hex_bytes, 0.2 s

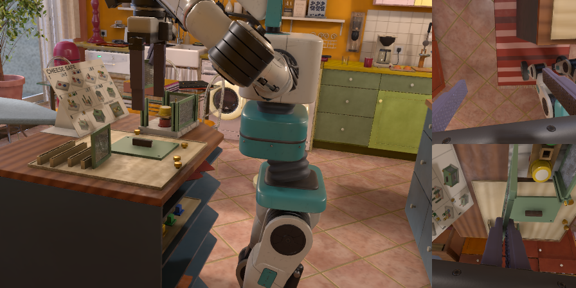R -260 213 1652, -25 82 -52, 90 0 -44, 5. L -134 185 847, 0 100 0, 16 0 99, 128. Base. Camera 1356, 2 32 95, 100 -5 0

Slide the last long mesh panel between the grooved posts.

9218567D77877E5752FF3800800800800800800000800800800
